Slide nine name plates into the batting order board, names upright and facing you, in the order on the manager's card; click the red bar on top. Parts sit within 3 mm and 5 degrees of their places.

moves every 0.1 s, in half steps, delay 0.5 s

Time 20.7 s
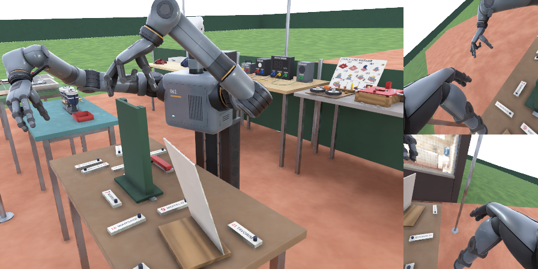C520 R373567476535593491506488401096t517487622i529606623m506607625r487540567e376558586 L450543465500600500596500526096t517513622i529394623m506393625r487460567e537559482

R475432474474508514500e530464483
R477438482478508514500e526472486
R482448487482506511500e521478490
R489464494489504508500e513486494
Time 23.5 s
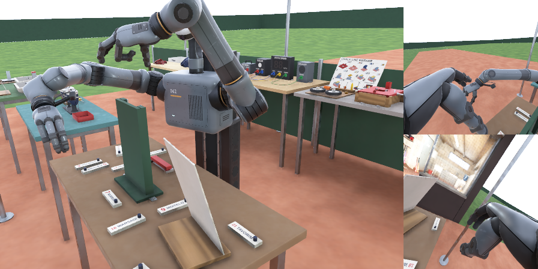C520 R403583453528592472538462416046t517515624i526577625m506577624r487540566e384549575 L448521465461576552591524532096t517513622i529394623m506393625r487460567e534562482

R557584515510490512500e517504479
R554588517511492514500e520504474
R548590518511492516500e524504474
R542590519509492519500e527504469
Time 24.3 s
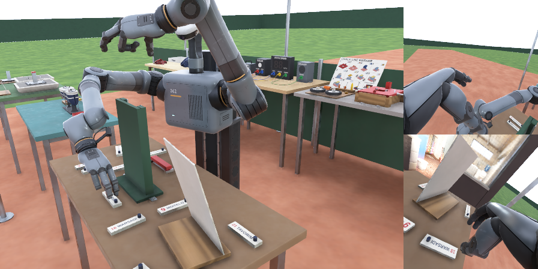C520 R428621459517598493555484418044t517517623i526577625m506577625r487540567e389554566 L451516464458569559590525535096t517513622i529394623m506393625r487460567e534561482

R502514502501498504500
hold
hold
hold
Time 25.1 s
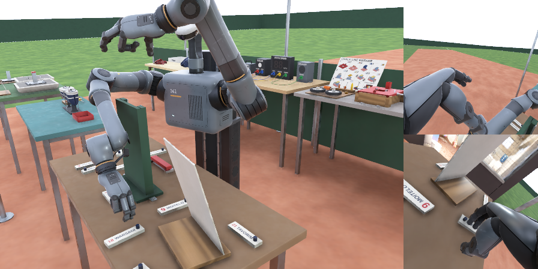C520 R435641463500600500562500421044t517517623i526577625m506577625r487540567e398555559 L450516464458569559590524535096t517513622i529394623m506393625r487460567e534561482

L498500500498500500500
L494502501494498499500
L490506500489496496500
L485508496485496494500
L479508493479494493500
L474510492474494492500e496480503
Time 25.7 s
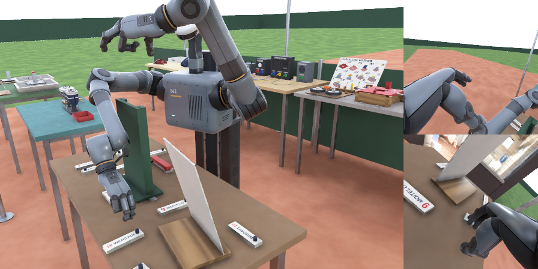C520 R435641463500600500562500421044t517517623i526577625m506577625r487540567e398555559 L450516464458569559590525535096t517513622i529394623m506393625r487460567e534561482

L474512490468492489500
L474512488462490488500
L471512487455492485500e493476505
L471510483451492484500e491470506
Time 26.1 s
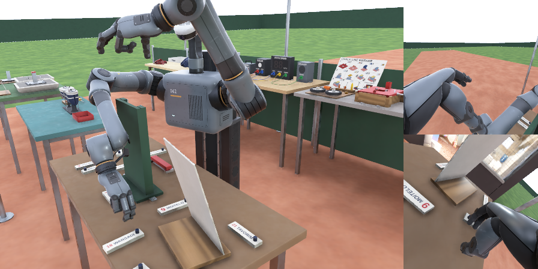C520 R435641463500600500562500421044t517517623i526577625m506577625r487540567e398555559 L448517463459576551590525535096t517513622i529394623m506393625r487460567e533560482

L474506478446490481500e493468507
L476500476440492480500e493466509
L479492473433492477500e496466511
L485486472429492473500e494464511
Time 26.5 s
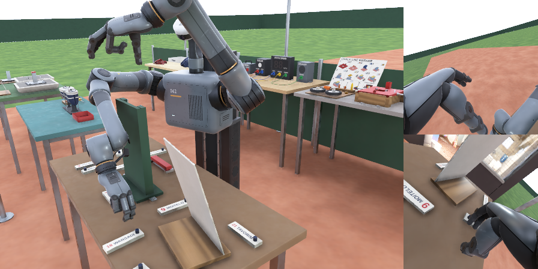C520 R435641463500600500562500421044t517517623i526577625m506577625r487540567e398555559 L442521460464589526590527534096t517513622i529394623m506393625r487460567e532555483

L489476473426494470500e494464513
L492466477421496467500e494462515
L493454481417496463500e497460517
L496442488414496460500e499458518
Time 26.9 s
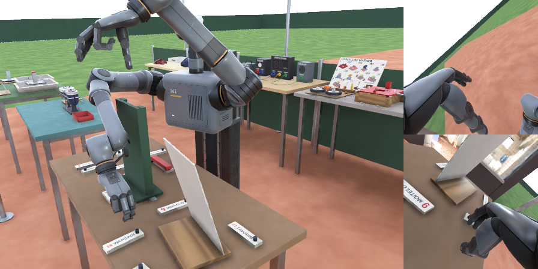C520 R435641463500600500562500421044t517517623i526577625m506577625r487540567e398555559 L437522453478596483592526528096t517513622i529394623m506393625r487460567e530548484

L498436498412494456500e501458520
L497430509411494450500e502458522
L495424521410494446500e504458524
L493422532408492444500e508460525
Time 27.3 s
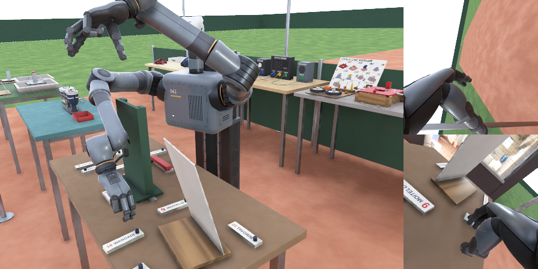C520 R435641463500600500562500421044t517517623i526577625m506577625r487540567e398555559 L436514445502573431597517520096t517513622i529394623m506393625r487460567e529540487

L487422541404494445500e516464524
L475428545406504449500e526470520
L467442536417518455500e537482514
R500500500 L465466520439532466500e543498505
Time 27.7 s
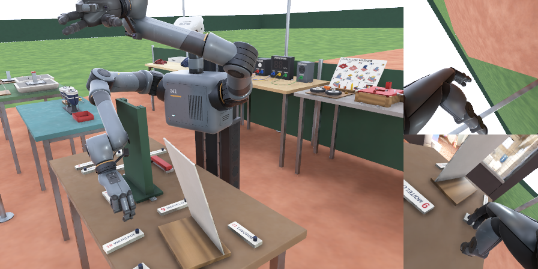C520 R435641463500600500562500421044t517517623i526577625m506577625r487540567e398555559 L436497444521509403598494521096t517513622i529394623m506393625r487460567e528531492

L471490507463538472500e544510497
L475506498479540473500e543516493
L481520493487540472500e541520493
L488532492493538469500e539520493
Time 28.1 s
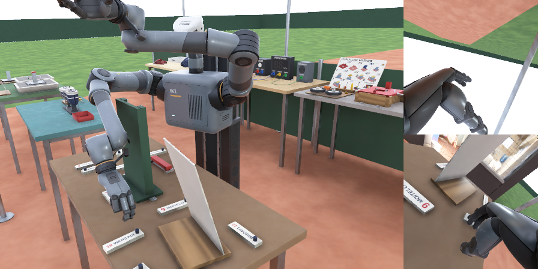C520 R435641463500600500562500421044t517517623i526577625m506577625r487540567e398555559 L431478454510436423591475533096t517513622i529394623m506393625r487460567e532522497

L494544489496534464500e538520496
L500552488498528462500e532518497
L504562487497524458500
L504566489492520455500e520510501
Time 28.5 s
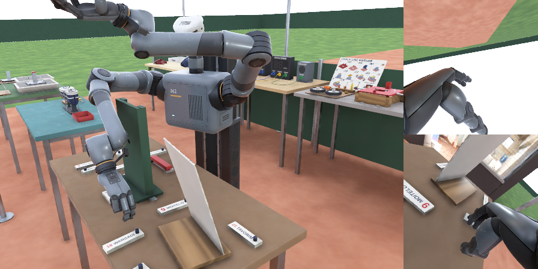C520 R435641463500600500562500421044t517517623i526577625m506577625r487540567e397555559 L424476457476420445591461517096t517513622i529394623m506393625r487460567e541523497

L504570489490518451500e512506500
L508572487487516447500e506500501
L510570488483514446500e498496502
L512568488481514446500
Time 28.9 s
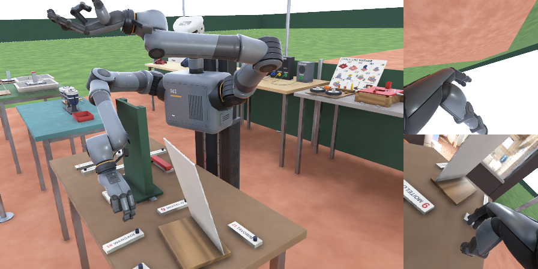C520 R435641463500600500562500421044t517517623i526577625m506577625r487540567e397555559 L421487455442430458578437499096t517513622i529394623m506393625r487460567e549527496

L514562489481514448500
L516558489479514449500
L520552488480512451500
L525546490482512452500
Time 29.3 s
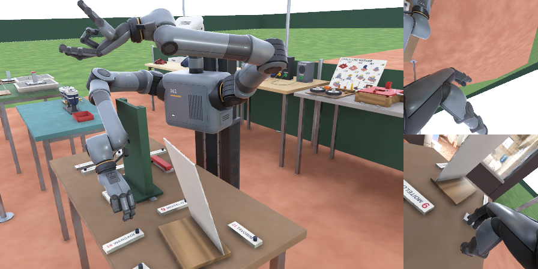C520 R435641463500600500562500421044t517517623i526577625m506577625r487540567e397555559 L422504453415455472548412498096t517513622i529394623m506393625r487460567e552529496

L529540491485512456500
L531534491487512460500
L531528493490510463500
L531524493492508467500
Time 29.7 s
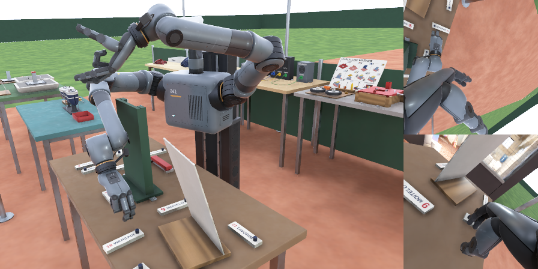C520 R435641463500600500562500421044t517517623i526577625m506577625r487540567e397555559 L425519450402488486511401509096t517513622i529394623m506393625r487460567e550527497

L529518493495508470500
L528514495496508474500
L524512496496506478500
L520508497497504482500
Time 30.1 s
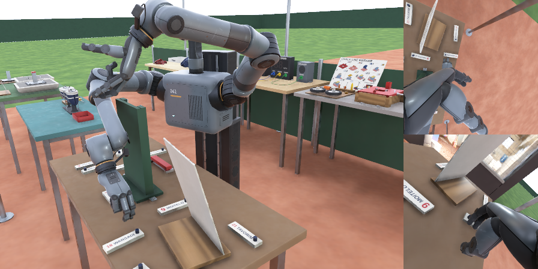C520 R435641463500600500562500421044t517517623i526577625m506577625r487540567e397555559 L432528448402519495480404521096t517513622i529394623m506393625r487460567e546525498

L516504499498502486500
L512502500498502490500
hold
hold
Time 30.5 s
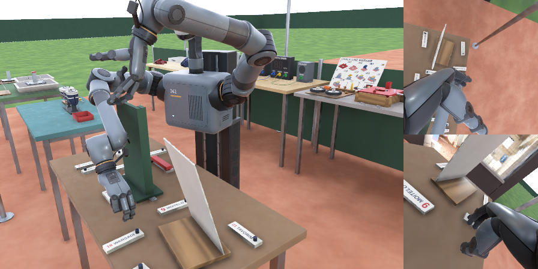C520 R435641463500600500562500421044t517517623i526577625m506577625r487540567e397555559 L439533447408539499462411526096t517513622i529394623m506393625r487460567e544523498

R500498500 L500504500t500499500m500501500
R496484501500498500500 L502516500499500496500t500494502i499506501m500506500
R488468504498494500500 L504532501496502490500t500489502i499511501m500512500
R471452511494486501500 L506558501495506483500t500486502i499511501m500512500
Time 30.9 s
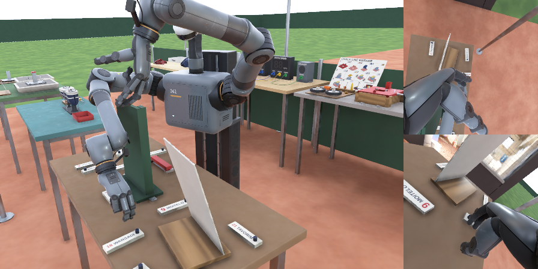C520 R435641463500600500562500421044t517517623i526577625m506577625r487540567e397555559 L442534447412548500454416528096t517513622i529394623m506393625r487460567e542522499

R459442519490474502500 L508580501492508477500t500489500i499512500m500512500
R452452530490468500500 L506592499491510473500t500491499i499512500m500512500
R452468540492464499500e457518544 L504598499491512471500t500491499i499511500m500512500
R458484550496462499500e464522538 L502602498491514471500t500488500i499511500m500512500
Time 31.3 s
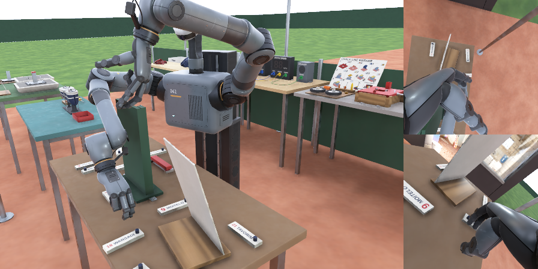C520 R434639463500600499563500422044t517517623i526577625m506577625r487540567e397555559 L442537447413550500453417529096t517510623i529398625m506397625r487460567e542522499

R465500557500462498500e471522533 L498602498491514471500t500496500i500501500m500501500
R472518563504462499500 L495602497491514471500t500492500i500503500m500502500r500499498
R477530571506462501500 L491602497491514471500t500498500i500503500m500503500r500499500e456508491
R481544580509464503500 L489602498491516471500t500496500e448510492
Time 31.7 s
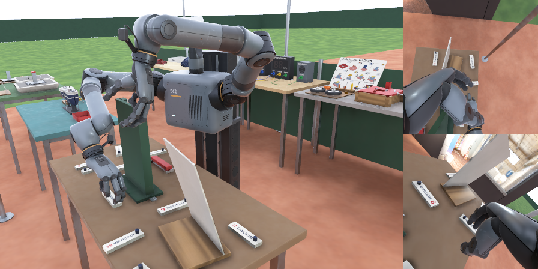C520 R425628468500600492577495437044t517517623i526577625m506577625r487540567e388556567 L444556446424565502441429537065t517495624i527414625m506413625r487460567e542524497

R486550585509464503500 L488600498491516471500t500498500i500502500m500502500
R487546579509470505500 L486600498491516471500t500491499i500504499m500504499r500500498
R485536567509476505500 L483600497491516471500t500499500i500501500m500501500r500501500
R486526551509484503500 L484604499491516471500
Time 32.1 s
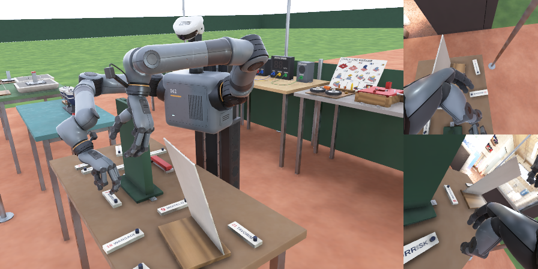C520 R417629481503600491592494462044t517517623i526577625m506577625r487540567e381560575 L444579446440580505431446548051t517486624i527419625m506419625r487460566e536526495

R491514530504490501500 L482604499493516471500
R494506515502496502500 L482602499493516471500i500499500
L484602499491516471500e420554507
L488590500492514475500e431552512
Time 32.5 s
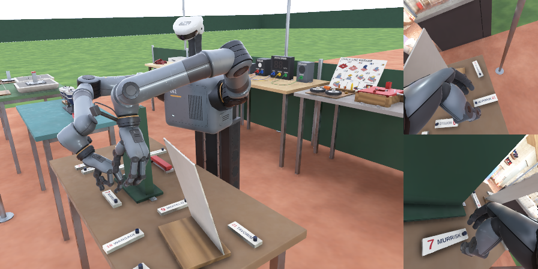C520 R413638498501600497599498485044t517517623i526577625m506577625r487540567e377564582 L442602445461592505428466560040t517481623i526424624m506424624r487459566e523530493

Re503492493 L492576501494512479500
L496556501497510484500
L498534500496506490500e486534498
L500516500
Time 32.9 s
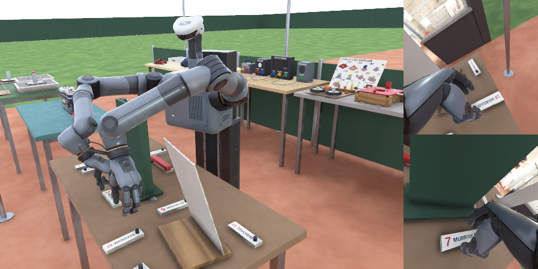C520 R411641504500600500600500491044t517517623i526577625m506577625r487540567e375565586 L438625444484599504430486570043t517483624i526423625m506423625r487460567e507540492

hold
L500498500500500500500
hold
hold
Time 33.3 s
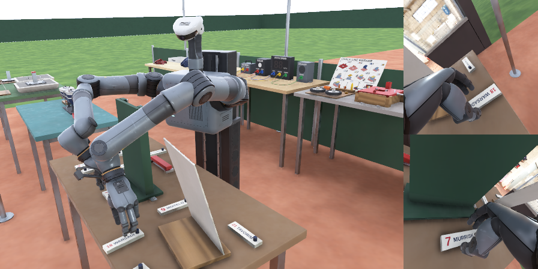C520 R411641504500600500600500491044t517517623i526577625m506577625r487540567e375564585 L437640443499600501436499576044t517483624i526423625m506423625r487460567e494551494

hold
hold
L499504494
L498510486498500500500
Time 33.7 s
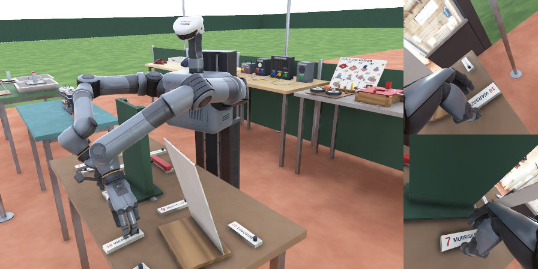C520 R411641504500600500600500491044t517517623i526577625m506577625r487540567e375564585 L437641443500600500436500577044t517483624i526423625m506423625r487460567e494554493

L498520490
L499526496
L500526500
L500520502t500497500i500503500m500503500
L502514502t500495500i500505500m500505500
L502510500i500505500m500505500
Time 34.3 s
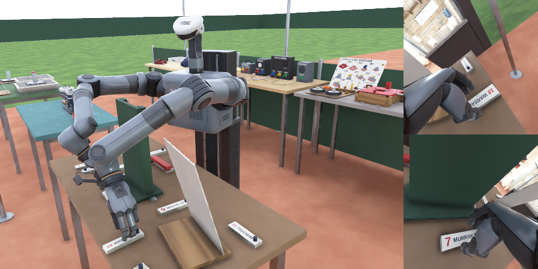C520 R411641504500600500600500491044t517517623i526577625m506577625r487540567e375564585 L437643442500600499436501577044t517483624i526423625m506423625r487460567e493555493

Lt500496500i500505500m500505500
Lt500496500i500505500m500505500
Lt500496500i500505500m500505500
Lt500496500i499505500m500505500
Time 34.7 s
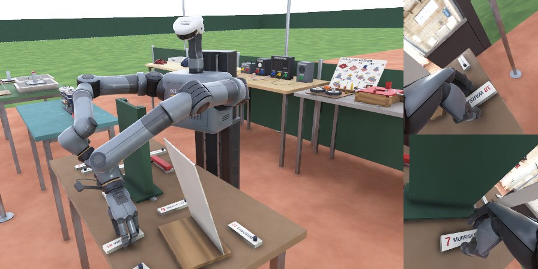C520 R411641504500600500600500491044t517517623i526577625m506577625r487540567e375564585 L437648442500600499436501577041t517482624i526424625m506425625r487460567e492559493

R498492498500496500500 Lt500498500i500501500m500501500
R495486497500492500500 Lt500493498i500503499m500503498r500499499
R493480497500486500500 Lt501487497i500505499m500505498r500500497
R491476495502482502500 L500498500t501486496i500506498
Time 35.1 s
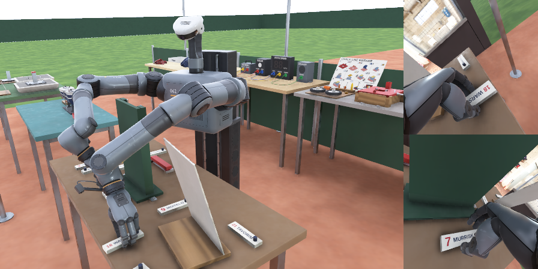C520 R411641504500600500600500491044t517517623i526577625m506577625r487540567e375564585 L437649441500600499436501577030t517477624i526430625m506431625r487460567e492560493

R491470495502476502500 L500482500t501486497i499507498m500507498r500500497
R493470495500470500500 L500462502r500500497
R495476497500468500500 L501440506r500500497
R498484498500468502500 L499420508r500500497
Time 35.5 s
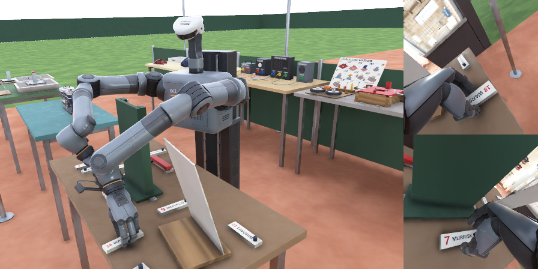C520 R411639504500600500600500496044t517517623i526577625m506577625r487540567e376564584 L437649441500600499436501577028t517477624i525432625m506432625r487460566e492560493

R502494502500468502500 L499406516
R507504503500466500500 L500398524502500500500r500499497
R509516505500468500500e516506473 L503400530509496507500
R511526506500470500500 L506410534516490513500
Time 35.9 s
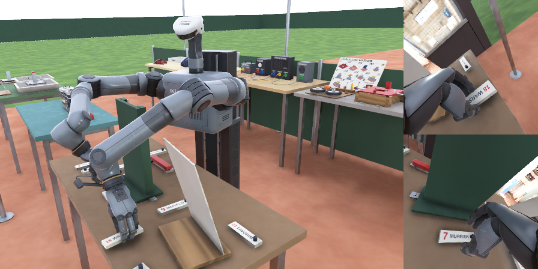C520 R409633503500600500599500516044t517517623i526577625m506577625r487540567e378563581 L437643442500600499436501577027t517476623i525432625m506432625r487460562e493557493

R511528506500476500500 L508420535523486516500r500499498
R509530505502482500500 L510428537526484520500
R502526502502486500500 L511436539526484522500
R502520502500490500500 L513442540526484522500
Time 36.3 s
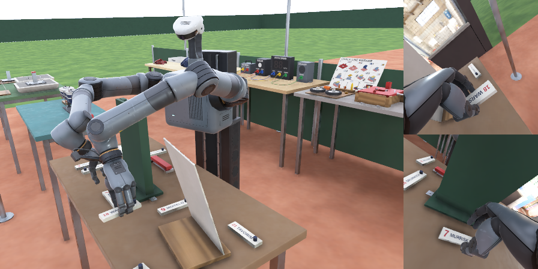C520 R409633503499600500592501540044t517517623i526577625m506577625r487540567e381565575 L437622446499600500436499577027t517476623i525432625m506432625r487459559e498544494

R502512502 L513448542526484522500e556482497
L515454544526484522500e558484496
L517460544526484522500
L519464543524482522500
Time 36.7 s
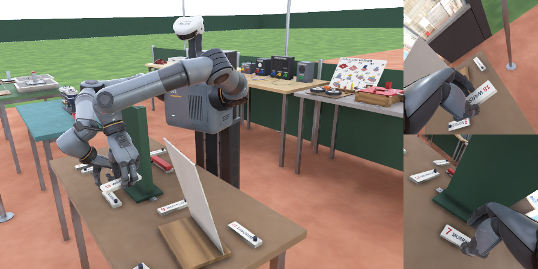C520 R411639504500600500583500555044t517517623i526577625m506577625r487540567e383568571 L438606455484597516430477568027t517476623i525432625m506432625r487458557e509535493

L524470545524482522500
L524472547524482524500
L529478550522482525500
L533482551522482523500
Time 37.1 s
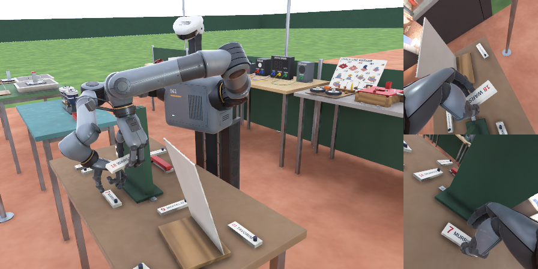C520 R412641504500600500582500558044t517517623i526577625m506577625r487540567e384569570 L441594465465588530429453553027t517476623i525432625m506432625r487458556e522531492

L537490553522482523500
L543498554520480523500
L556508558518478521500e603522533
L569520559515478520500e609528547
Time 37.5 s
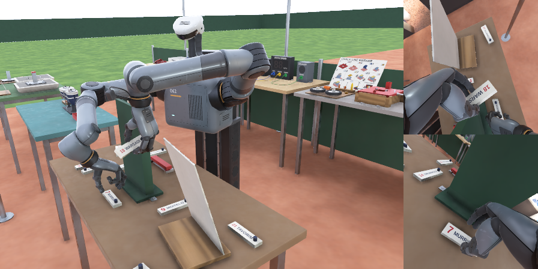C520 R412641504500600500582500557044t517517623i526577625m506577625r487540567e384569570 L445587476445574539434433533027t517476623i525432625m506432625r487458556e537531492

L580534554510478512500
L586546542505480503500
L586556526499486494500
L582562515493490485500
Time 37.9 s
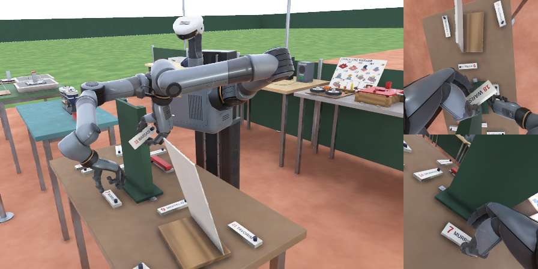C520 R412641504500600500582500557044t517517623i526577625m506577625r487540567e384569570 L453586488427556539444418512027t517476623i525432625m506432625r487458556e556535494

L578566503490494477500
L574568496487496472500
L571566490487498468500
L564562485486500466500
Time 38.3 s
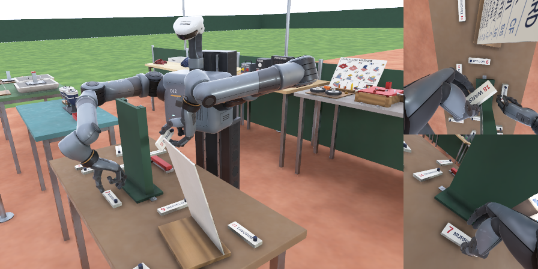C520 R412641504500600500582500557044t517517623i526577625m506577625r487540567e384569570 L470594498417548529449414499027t517476623i525432625m506432625r487458556e579543506

L558560480486500464500
L553556479486502462500
L547552478488504464500
L541550479488504464500
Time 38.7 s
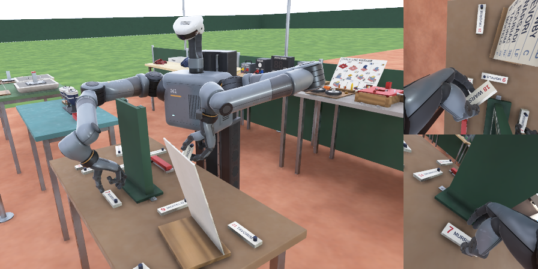C520 R412641504500600500582500557044t517517623i526577625m506577625r487540567e384569570 L488609499425563520436423503027t517476623i525432625m506432625r487458556e589548516

L539550479488504464500
L535546478490504465500
L533544478490504465500e448490454
L529542481490504463500e439490449
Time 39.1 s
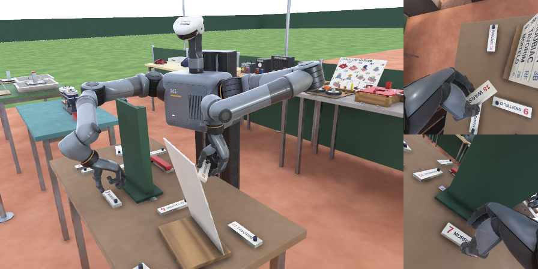C520 R412641504500600500582500557044t517517623i526577625m506577625r487540567e384569570 L501623494445583513418444510027t517476623i525432625m506432625r487458556e589548515

L523536482490504465500
L520534485493504469500
L516530487494504477500
L514526489495502483500
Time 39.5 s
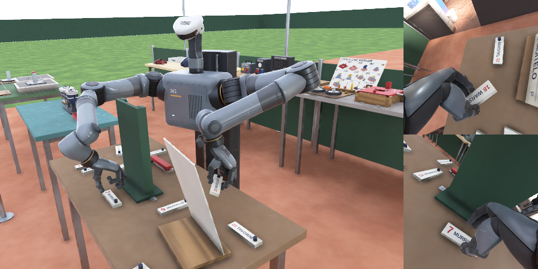C520 R412641504500600500582500557044t517517623i526577625m506577625r487540567e384569570 L510634489470595508406469516027t517476623i525432625m506432625r487458556e581547506

L511522492
L509520494
L506518497
L502518500t501490498i500505499m500506498r500499500
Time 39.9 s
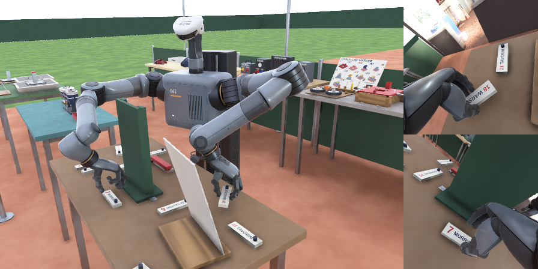C520 R412641504500600500582500557044t517517623i526577625m506577625r487540567e384569570 L517642485495600502402494521027t517476623i525432625m506432625r487458556e568547496

L500514502t500497500i500502500m500502500
L498510500t500501500i500499500m500499500r500501500
L500506500t500501500i500499500r500501500
Lt500501500i500498500m500498500
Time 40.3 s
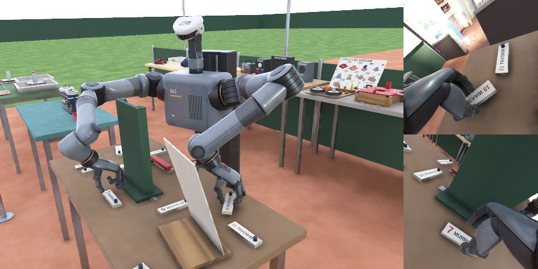C520 R412641504500600500582500557044t517517623i526577625m506577625r487540567e384569570 L519647483500600500402500521027t517476623i525432625m506432625r487458556e564548492

Lt500502500i500497500m500497500
Lt500505500i501494500m500493500r500500502
Lt500506500i501494500m500493500r500501505
Lt500504500r500500506
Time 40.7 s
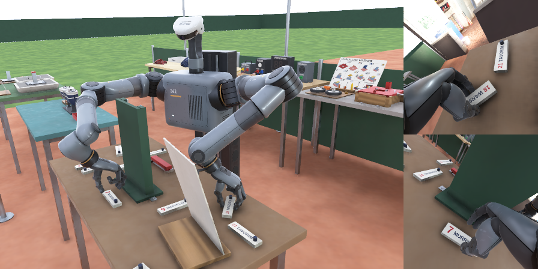C520 R412641504500600500582500557044t517517623i526577625m506577625r487540567e384569570 L519650483500600500402500521030t517478624i526431625m506431625r487458556e562550491

Lr500501506
R500502500 L500498500i500499500r500501505
R499518496500498498500 L500494500r500501504
R499536494498496498500 L500488500
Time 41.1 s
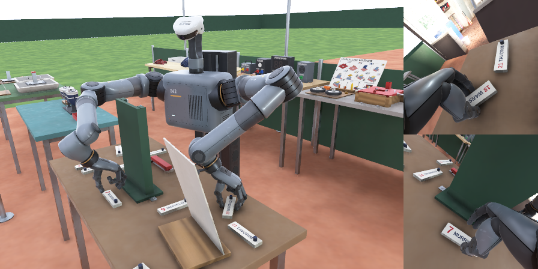C520 R412641504500600500582500557044t517517623i526577625m506577625r487540567e384569570 L519650483500600500402500521038t517481624i526426625m506426625r487459557e562550491

R499538496 L498482500
R502530498t500503500i500497500m500497500 L498476500
R500520500t500505500i500495500m500495500 L500472500
R500512502m500495500e503498495 L500474500
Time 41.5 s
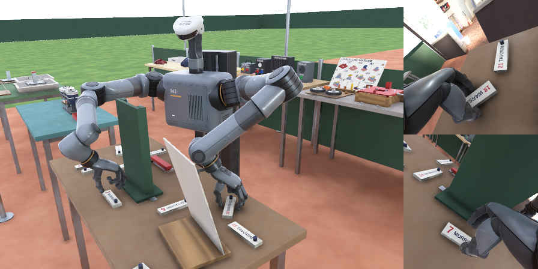C520 R412642504500600500582500558044t517517623i526577625m506577625r487540567e384569570 L519650483500600500402500521044t517483624i526423625m506423625r487460565e562550491

Rt500504500i500495500m500495500e502494498 L500484500
Rt500503500i500495500m500495500 L500494500
Rt500503500i500495500m500495500
Rt500503500i500495500m500495500
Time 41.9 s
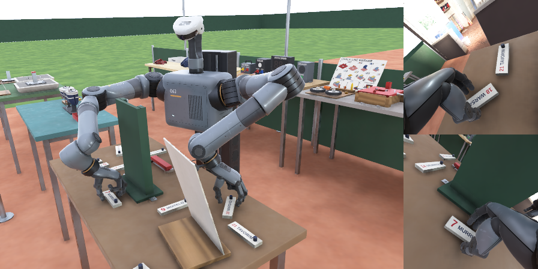C520 R412649503500600499581500559041t517518623i526576625m506575625r487540567e386574568 L519646483500600500402500521044t517484624i526423625m506423625r487460566e564548493

Rt500501500i500499500m500499500
Rt500507499i500498499m500498499r500500499
Rt501512498i500496499m500496498r500500497
Rt501514497i500495499m500495498
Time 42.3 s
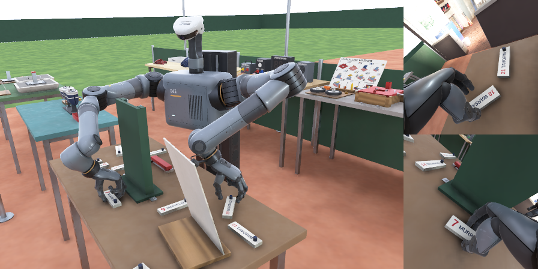C520 R412650503500600499581500559031t517522623i526569625m506569625r487540567e386574568 L519643483500600500402500521044t517484624i526423625m506423625r487460566e566547494

R499490504500504502500t501514497i499493499m500493498r500500497
R495478509500510502500r500500497
R488468522501518504500i499492498r500500497
R480464538501526504500r500500497
R471462556501532504500
R461464571501536506500r500500497e454456589
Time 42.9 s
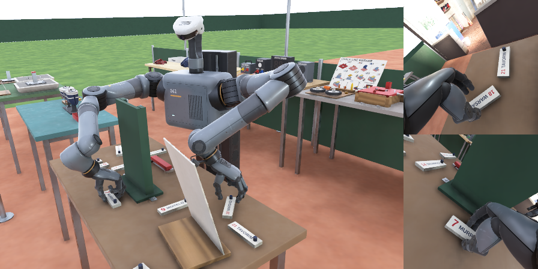C520 R412650503500600499581500559028t517524624i525568625m506568625r487540564e386574568 L519643483500600500402500521044t517484624i526423625m506423625r487460566e566547494

R457468580503536506500
R453472585503536504500
R450476587502536502500r500501499
R448480590502536502500e488472611
